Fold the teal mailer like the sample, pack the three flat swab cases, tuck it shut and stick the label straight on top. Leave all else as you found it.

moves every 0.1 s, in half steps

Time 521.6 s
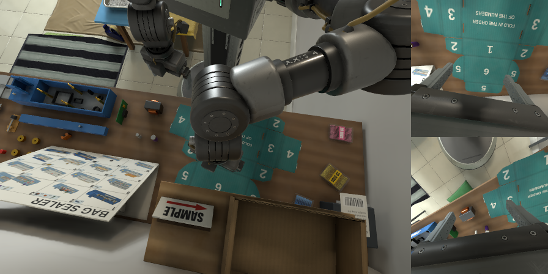C575 R469631333500600500589500455110e415543357 L503630269500600500589500455110e558547292

hold
R500494500 L500494500
R500482500e500482500 L500482500e500482500
R500464500e500464500 L500462500e500464500
R500448502e500450502 L500446502e500450500
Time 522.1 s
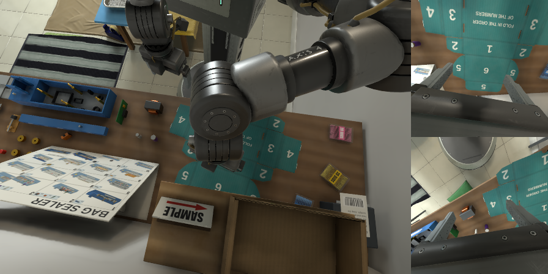C575 R469628333500600500589500455110e415540357 L503626269500600500590500455110e558544292

R500442502e499448504 L500442502e500448502
R500446500e500450502 L500446500e500450502
R500452500e500452500 L500452500e500452500
R500454500e500452500 L500454500e500452500
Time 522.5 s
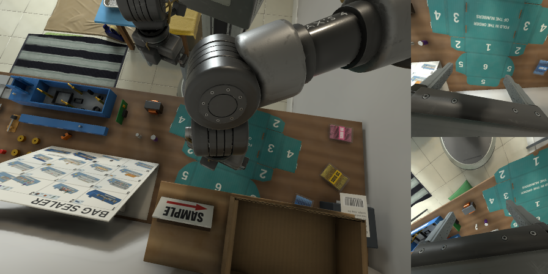C575 R469617333500600500589500455110e415530357 L503616269500600500590500455110e558534293

R500460500e500458498 L500462500e500458498
R500474500e501470496 L500476500e501470496
hold
L500500500
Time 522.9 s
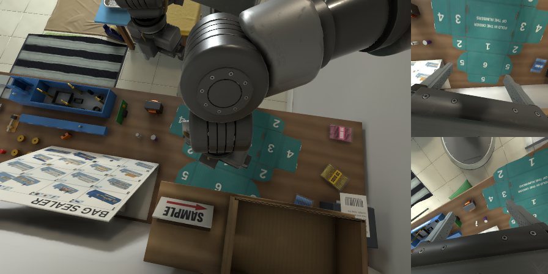C575 R469612333500600500589500455110e415524357 L503611269500600500589500455110e558528292

hold
hold
hold
B500500499
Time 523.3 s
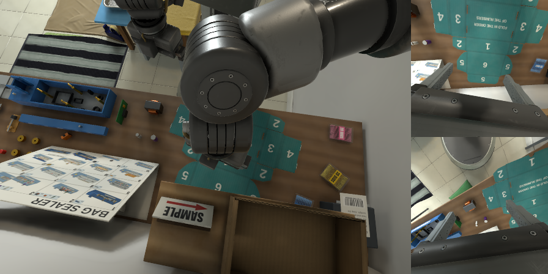C575 R469612333500600500589500455110e415524357 L503611269500600500590500455110e558528292

B497500492
B491500480
L498498502 B485500466
R497498505 B479501453
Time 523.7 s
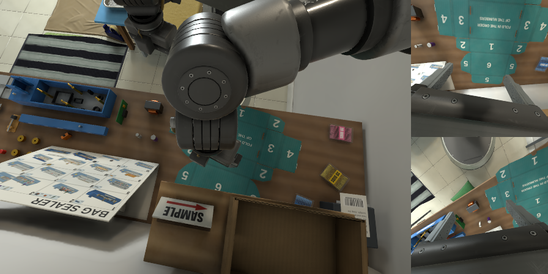C575 R467612337500600501587500451110e413524364 L497611271500600500587500451110e553528293

R496498507 L496494507 B475501442
L497498505 B471502433
B468502426
B466502422
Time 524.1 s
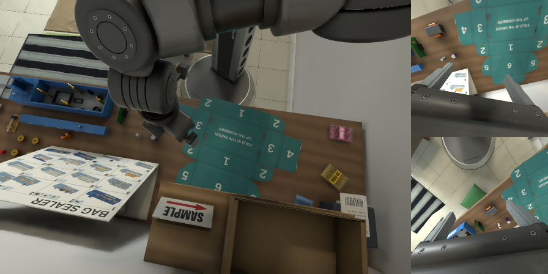C575 R457612356500600500576500436110e410524392 L474611287500600500577500436110e534528296

L500498502 B466503421
R502498502 B466503420
B468502426
B470502434
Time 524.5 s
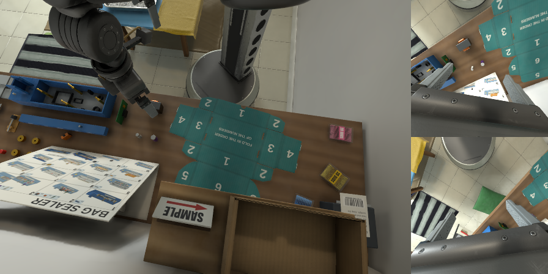C575 R451612381500600500560500420110e413524427 L452611310501600500560499420110e512528305

B473502440
L503500497 B477501448
L502500498 B483501461
R500500498 B489501475
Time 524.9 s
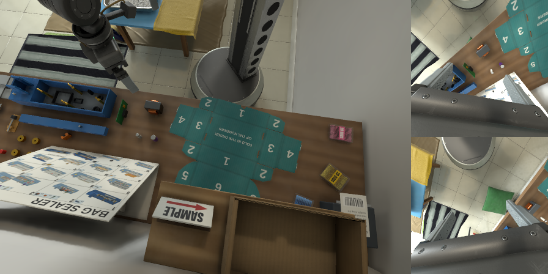C575 R451612398500600500547500412110e420524449 L441610327500600500547499412110e500528314

L501502494 B495501487
B503500495
B515500496
B528500492
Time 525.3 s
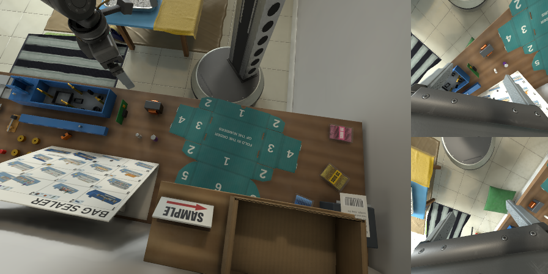C575 R450611400500600500545500411110e420524451 L439610329500600500545500411110e496528314

B539500488
R492504498 B549500483
B557499481
B564499479
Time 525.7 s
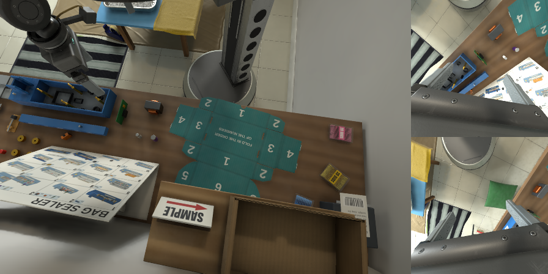C575 R430612394500600500541500409110e403524447 L416611324500600500542500409110e474528307

B568499480
B569499481
B567499480
B563499482
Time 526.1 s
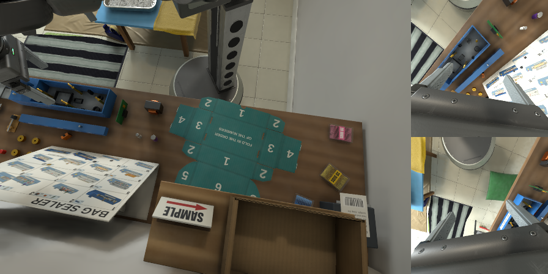C575 R401612388500600500536500407110e377524442 L383611318500600500536500407110e440528299

B556499484
B547499486
B536500489
B526500494
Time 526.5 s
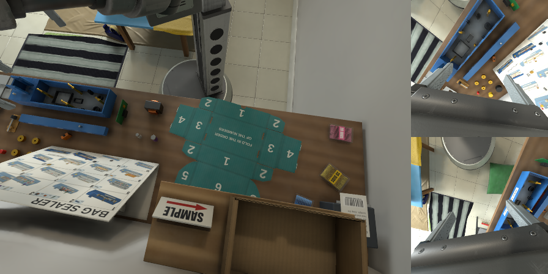C575 R380612385501600500532500405110e359524440 L359611316501600500533500405110e415528294

B513500497
B503500501
B498500508
B497500517
